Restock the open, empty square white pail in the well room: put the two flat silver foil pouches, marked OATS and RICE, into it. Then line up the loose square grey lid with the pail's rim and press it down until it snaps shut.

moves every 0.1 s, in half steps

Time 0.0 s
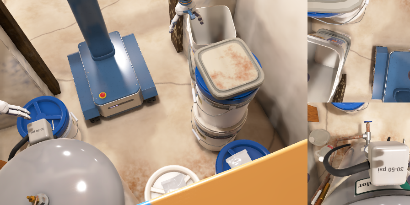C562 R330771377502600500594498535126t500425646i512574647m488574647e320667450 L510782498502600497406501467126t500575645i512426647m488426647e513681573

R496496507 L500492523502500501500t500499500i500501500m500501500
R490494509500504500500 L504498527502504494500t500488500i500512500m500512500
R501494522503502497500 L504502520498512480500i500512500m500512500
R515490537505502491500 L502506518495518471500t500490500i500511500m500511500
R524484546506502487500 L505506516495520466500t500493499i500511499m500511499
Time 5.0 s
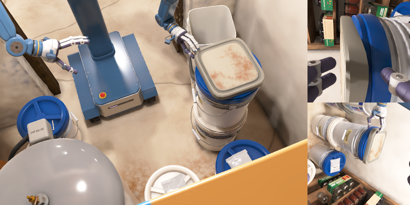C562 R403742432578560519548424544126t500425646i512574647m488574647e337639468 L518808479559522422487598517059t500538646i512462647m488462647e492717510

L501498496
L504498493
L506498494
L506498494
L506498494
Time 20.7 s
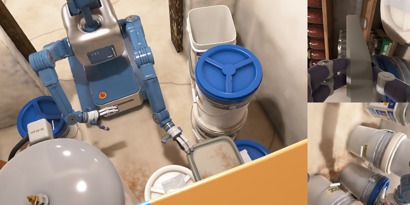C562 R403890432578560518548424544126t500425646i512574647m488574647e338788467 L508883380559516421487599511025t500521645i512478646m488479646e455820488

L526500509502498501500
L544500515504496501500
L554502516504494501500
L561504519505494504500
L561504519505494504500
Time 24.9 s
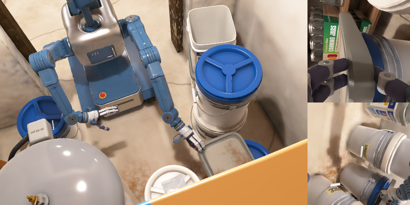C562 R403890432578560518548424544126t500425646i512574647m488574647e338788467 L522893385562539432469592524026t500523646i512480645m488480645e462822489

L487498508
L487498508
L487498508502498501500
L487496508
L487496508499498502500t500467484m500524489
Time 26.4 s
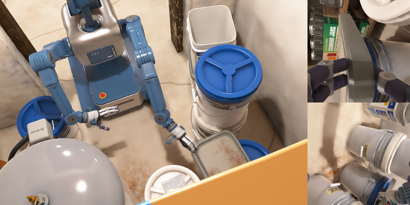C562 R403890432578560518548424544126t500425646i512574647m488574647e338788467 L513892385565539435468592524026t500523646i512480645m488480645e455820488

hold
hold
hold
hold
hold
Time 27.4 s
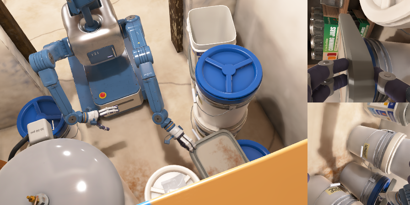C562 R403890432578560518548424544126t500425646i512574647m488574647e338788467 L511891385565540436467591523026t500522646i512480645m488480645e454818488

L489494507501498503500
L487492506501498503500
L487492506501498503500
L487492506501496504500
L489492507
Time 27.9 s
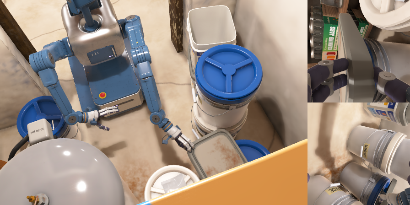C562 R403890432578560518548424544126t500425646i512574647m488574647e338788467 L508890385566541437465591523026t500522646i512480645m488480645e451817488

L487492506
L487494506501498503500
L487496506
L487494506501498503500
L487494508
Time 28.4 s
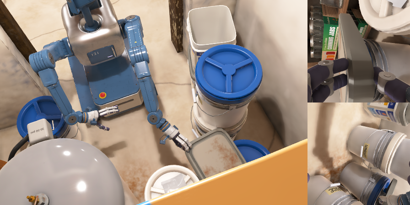C562 R403890432578560518548424544126t500425646i512574647m488574647e338788467 L505889385566542438464590523026t500522646i512480645m488480645e449816488

L487494508501498503500
L487494506
L488494504501498503500
L487494506
L487494506499498504500
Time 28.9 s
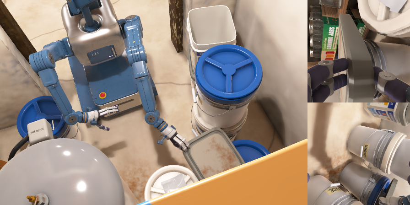C562 R403890432578560518548424544126t500425646i512574647m488574647e338788467 L502888385567543439463590523026t500522646i512480645m488480645e447815488

hold
L496496507t500466482
L497498508502500501500
hold
hold
hold
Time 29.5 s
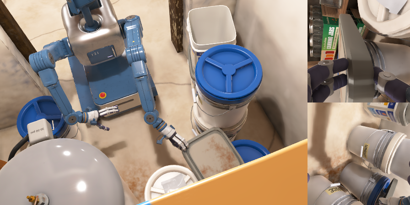C562 R403890432578560518548424544126t500425646i512574647m488574647e338788467 L501887385567543440462590523026t500522646i512480645m488480645e446815488

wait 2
L496498505
L492498504499498502500
L488498504
L485498506501498503500
L486498504501496503500
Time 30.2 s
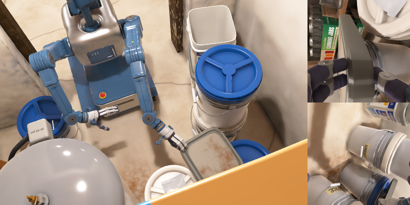C562 R403890432578560518548424544126t500425646i512574647m488574647e338788467 L499887385568543440462590522026t500522646i512480645m488480645e444815487

L488498504
L488498504
L486496504501498503500
L486496504
L485498506501496503500
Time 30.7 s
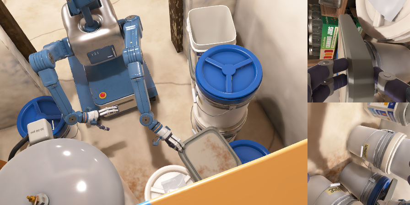C562 R403890432578560518548424544126t500425646i512574647m488574647e338788467 L496887384569544442461589522026t500522646i512480645m488479645e442816487

L488498504
L486498504
L486498504499498504500
L486498504
L490498505501498503500
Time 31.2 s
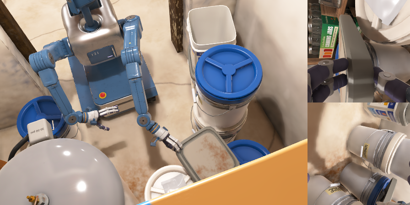C562 R403890432578560518548424544126t500425646i512574647m488574647e338788467 L493887384570544443460589521026t500522646i512480645m488479645e440816486

hold
hold
Lt500466481i500523491m500523491
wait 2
L497496508
L497492509
L496488511501500504500
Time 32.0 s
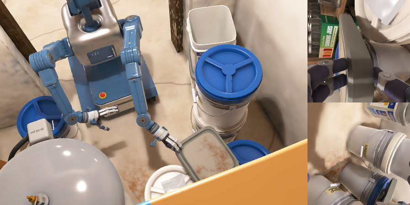C562 R403890432578560518548424544126t500425646i512574647m488574647e338788467 L493887384570545444460589521026t500522646i512479646m488479645e439816487

L496486511500500506500
L496488511500498506500
L496488511502498505500
L494488511502500505500
L494488511
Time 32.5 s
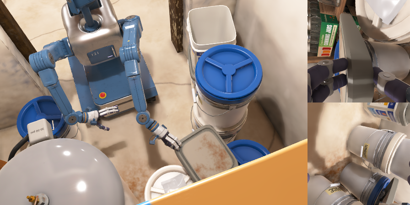C562 R403890432578560518548424544126t500425646i512574647m488574647e338788467 L492884386569547445457588522026t500522646i512479646m488479645e438812488

L496488511501500504500
L496486511500498506500
L496486511502498507500
L496488511
L496488511501500504500
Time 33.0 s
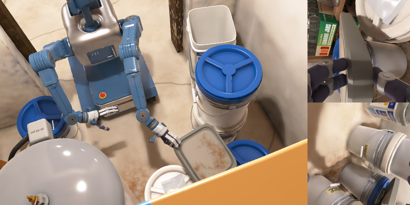C562 R403890432578560518548424544126t500425646i512574647m488574647e338788467 L491881387567550445454586522026t500522646i512479646m488479645e438809489

L494488511501500504500
L495492509501500504500
hold
hold
hold
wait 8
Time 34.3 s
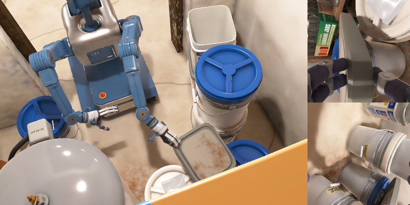C562 R403890432578560518548424544126t500425646i512574647m488574647e338788467 L491880388566551445453585522026t500522646i512479646m488479645e437807490

L496494507501498503500
L492492506501496503500
L488492504501496504500
L486492504501496504500
L486490504
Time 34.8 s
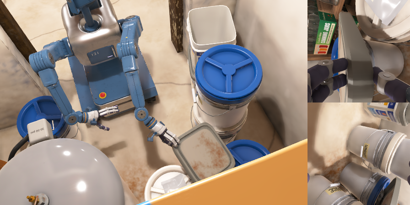C562 R403890432578560518548424544126t500425646i512574647m488574647e338788467 L489879388567552447451585521026t500522646i512479645m488479645e436807490

L488490504501496503500
L488492504502496505500
L488494504502496505500
L488492504501496504500
L488492504501496504500
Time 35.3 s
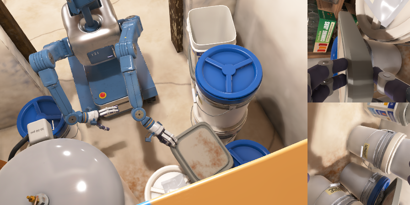C562 R403890432578560518548424544126t500425646i512574647m488574647e338788467 L487878388568553449450584521026t500522646i512479645m488479645e434807490

L488492504501496504500
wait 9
Lt500465481i500523492m500523492
hold
hold
R499494502
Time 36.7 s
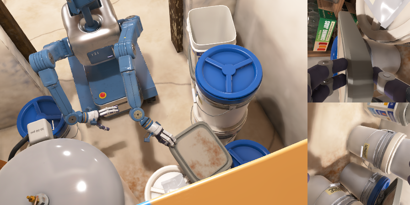C562 R403890432578560518548424544126t500425646i512574647m488574647e338788467 L485877387568553450449584520026t500521646i512479646m488479646e433807490

R499486502e508508484 L498500506e515526482
R499478502e508500482 Le515522480
R499472502e510494482 Le516516478
R499470502e510490482 Le518516479
R499464502e510484482 Le518514479
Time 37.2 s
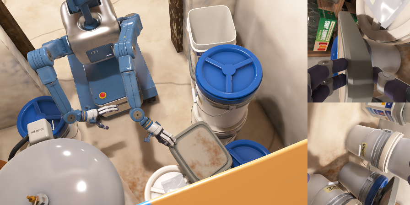C562 R403886432578560518548424544126t500425646i512574647m488574647e338783467 L485877387568553450449584520026t500521646i512479646m488478646e433805489

R499460504e510480482 Le519514477
R499458504e510478482 Le518514479
R499456502e510478482 Le518514479
R499454502e510478482 Le518514479
R499458502e511480480 Le517516481
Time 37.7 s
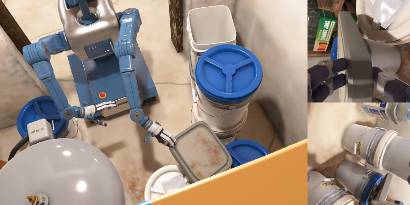C562 R403874432578560518548424544126t500425646i512574647m488574647e338772468 L485877387568553450449584520026t500521646i512479646m488479646e434800486

R499460502e511482480 L499500508e517518481
R499466502e511488480 Le517520482
R499470502e511492480 Le516522484
R499476502e511498480 L497498508e515524486
R499484502e511506480 Le515528488
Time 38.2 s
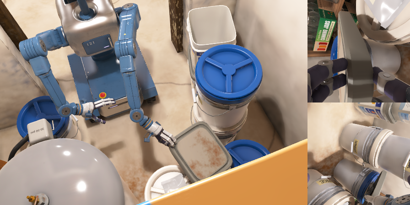C562 R403866432578560518548424544126t500425646i512574647m488574647e338764467 L485877387568553450449584520026t500521646i512479646m488478646e436797485

hold
hold
hold
hold
L497498509
L494498513
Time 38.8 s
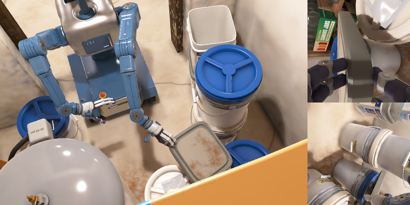C562 R403865432578560518548424544126t500425646i512574647m488574647e338763467 L485877388568553450449584520026t500521646i512479646m488478646e436797484

L491498514
L490496516501502503500
L490496516
L489498515
L489500515501500504500
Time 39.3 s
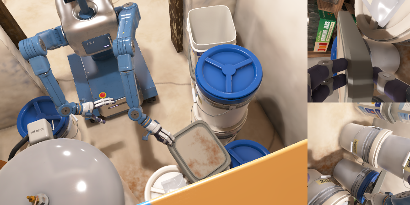C562 R403865432578560518548424544126t500425646i512574647m488574647e338763467 L483877390568553449450584521026t500521646i512479646m488478646e434795485

L489498515
L489498515501502504500
L489498515
L490498516
L490498516502500505500
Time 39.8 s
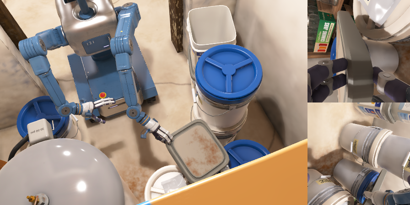C562 R403865432578560518548424544126t500425646i512574647m488574647e338763467 L481877392567553448450584521026t500522646i512479646m488478646e432792486

L491498514
Lt500465480
L497500508501500504500
hold
hold
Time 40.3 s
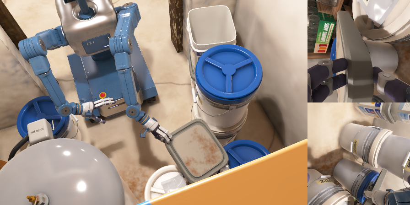C562 R403865432578560518548424544126t500425646i512574647m488574647e338763467 L480876392567553448450584522026t500522646i512479646m488478646e431792486

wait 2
R499496502
R499490502e510514482 Le517526487
R499484502e511506480 L498500506e517524487
R499478504e511500480 Le520522486
R499476504e511496480 Le520522484
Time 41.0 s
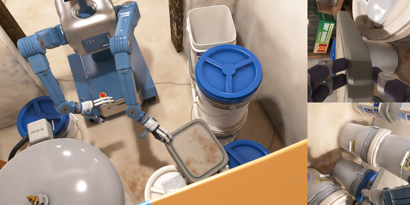C562 R403863432578560518548424544126t500425646i512574647m488574647e338760467 L480877392567553448450584521026t500522646i512479646m488478646e431791486

R499470502e511492480 L499502508e520520484
R499464502e511486480 Le522520484
R499460502e511484480 L499500508e522520484
R499458502e511482480 Le522520486
R499454502e510478482 Le522520486
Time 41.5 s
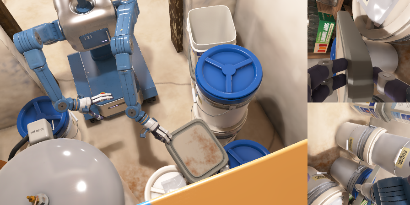C562 R403852432578560518548424544126t500425646i512574647m488574647e338751468 L480877392567553448450584521026t500522646i512479646m488478646e433788484

R499454502e510478482 Le521522488
R499454502e510478482 Lt500465479i500522493e521522488
R499454502e511478480 L499500510e520524490
R499456502e511480480 Le520524492
R499458502e511480480 Le519526494
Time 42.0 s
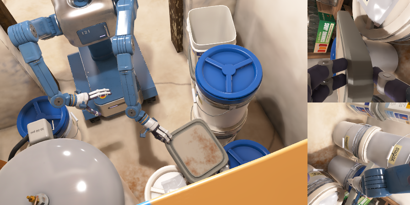C562 R403842432578560518548424544126t500425646i512574647m488574647e338740468 L480877393567553448450584521026t500522646i512479646m488478646e435786482

R499462504e512484479 Le519528494
R499466504e513488475 Le518530496
R499472502e514492477 L499498510e516530497
R499476502e513500479 Le515530499
R499482502e513506481 Le513532500
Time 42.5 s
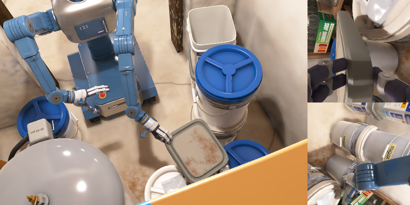C562 R403834432578560518548424544126t500425646i512574647m488574647e338732467 L480877393567553448450584521026t500522646i512479646m488478646e436786481

R499486502e513512481
hold
hold
hold
L496496511
L495498515
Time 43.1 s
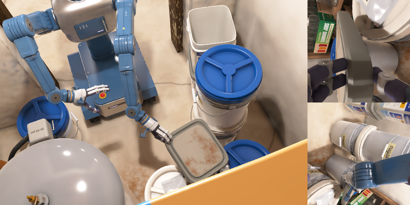C562 R403833432578560518548424544126t500425646i512574647m488574647e338730467 L480877393567553448450584521026t500522646i512479646m488478646e437785481

L494500519501500504500
L494502519
L494502519501500503500
L494502519
L494500517503500503500
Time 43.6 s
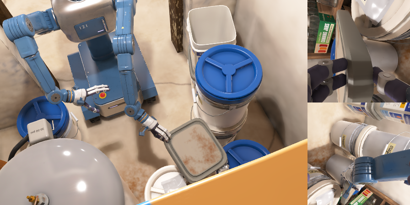C562 R403833432578560518548424544126t500425646i512574647m488574647e338730467 L479878395567552447452585522026t500522646i512479646m488478646e435784481

L494500517502500505500
L492502516501500504500
L492502518501500504500
L492502518
L494500517502500505500
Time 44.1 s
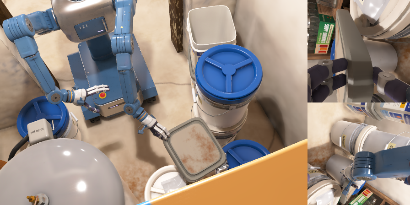C562 R403833432578560518548424544126t500425646i512574647m488574647e338730467 L477878398567551445453585522026t500522646i512479646m488478646e434783481

L494502517501500503500
L494502517501500503500
L494504517502500505500
L494502517502500505500
L495502515501500504500
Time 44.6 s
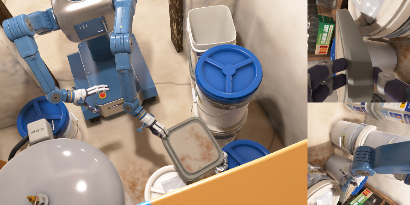C562 R403833432578560518548424544126t500425646i512574647m488574647e338730467 L476880400566550444454586523026t500522646i512479645m488478646e433782481

L495502515501500503500
hold
hold
L499498508
hold
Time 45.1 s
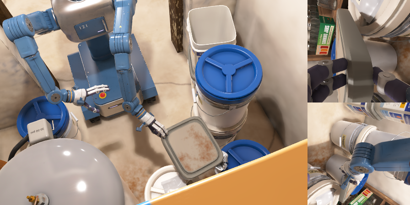C562 R403833432578560518548424544126t500425646i512574647m488574647e338730467 L475880401566549443455586523026t500522646i512479645m488478646e433782481

hold
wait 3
L500496506501498503500
L501494504498498499500
L501492504497498497500
L501492504495498496500
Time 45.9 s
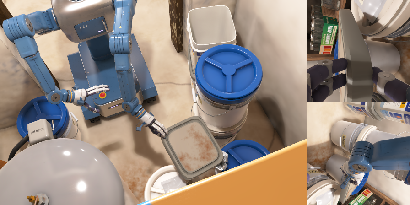C562 R403833432578560518548424544126t500425646i512574647m488574647e338730467 L475879401568546442458588520026t500521645i512479646m488478646e432783481

L501490504495498496500
L501490504495496496500
L501490504496496494500
L501492504496498494500
L503488503496498494500i500525491m500526490
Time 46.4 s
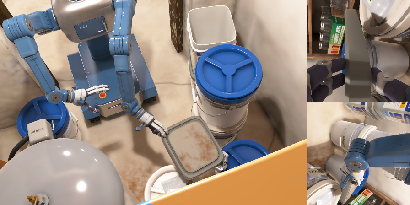C562 R403833432578560518548424544126t500425646i512574647m488574647e338730468 L476878401571538441463592515025t500519644i512477647m488477647e432785481

L504484499495498496500
L503480499495498496500
L503480499496498494500
L503480497496498494500
L505480498496498494500t500470483i500528490m500528489
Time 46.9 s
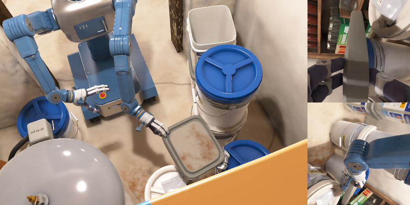C562 R403833432578560518548424544126t500425646i512574647m488574647e338730468 L477874400573533440467594511025t500517643i512476647m488476648e432786481

L505480498494498492500
L503480499494498492500i500529489m500530488
hold
L499492504t500472485i500531488m500531487
L499494504499500497500
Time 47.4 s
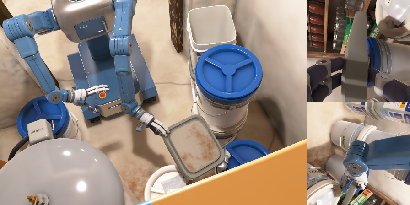C562 R403833432578560518548424544126t500425646i512574647m488574647e338730468 L478871399575528440471595508024t500516642i512475648m488475648e432786481

hold
hold
hold
Lt500473486i500531487m500531486
hold
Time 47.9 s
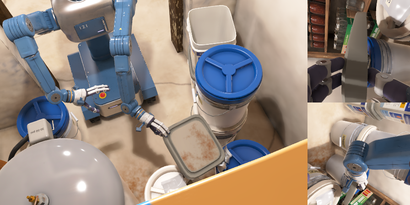C562 R403833432578560518548424544126t500425646i512574647m488574647e338730468 L478871399575527440472596508024t500516642i512475648m488475648e432786481

L497496503
hold
hold
L499496504t500474487
hold
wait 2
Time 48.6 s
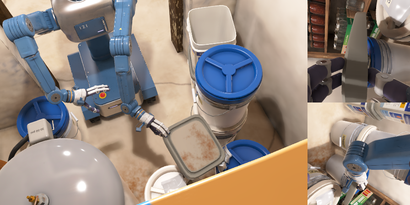C562 R403833432578560518548424544126t500425646i512574647m488574647e338730468 L478871399575527440472596508024t500516642i512475648m488475648e432786481

hold
L501488498498500495500
L501482492494498492500
L502480488493498489500t500475488i500532486
L502480488493500489500
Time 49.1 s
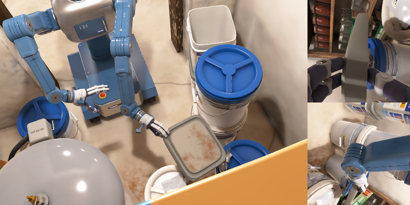C562 R403833432578560518548424544126t500425646i512574647m488574647e338730468 L479868396577522440476597505022t500516642i512477647m488478647e432788481

L502482488493502489500
L499488491494506492500t500474487i500524490m500524489
L499496491495512496500i500522491m500522491
L499500491497516497500
L498506493498522499500
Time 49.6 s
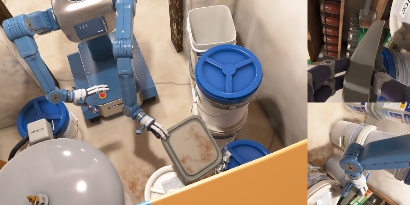C562 R403833432578560518548424544126t500425646i512574647m488574647e338730468 L479867392573513432484599502014t500513642i512482645m488482645e434792481

L498510493499528502500t500477489m500522491
L498512493499530502500t500480491i500522491m500523490
L498512495501530503500
L496514494501530503500
L496512492501530503500
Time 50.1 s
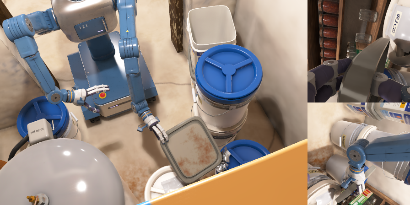C562 R403833432578560518548424544126t500425646i512574647m488574647e338730467 L477870389553512416486599506007t500508641i512485645m488484644e441792482

L498512493499530502500t500483492i500521489m500524489
L499510491499530502500
L499510491499530502500
L497510490500530500500
L496512492500530500500
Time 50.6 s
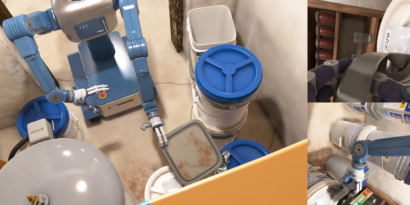C562 R403833432578560518548424544126t500425646i512574647m488574647e338730467 L477874386532512406488599509006t500508641i512486645m488485644e450795483

L496510492500532500500
L496510492499532502500
L494508492498532499500i500522488m500522490
L494508494498532499500
L496508494498530499500m500519492
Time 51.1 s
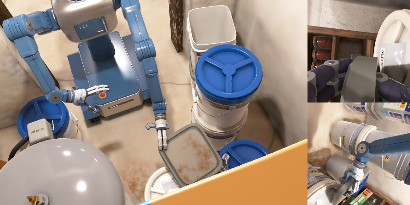C562 R403833432578560518548424544126t500425646i512574647m488574647e338730467 L475878383504512401492599511006t500510642i512486645m488488643e458802486

L496504499500520500500
hold
hold
L496494505499502502500
L496494505t500480490m500517493
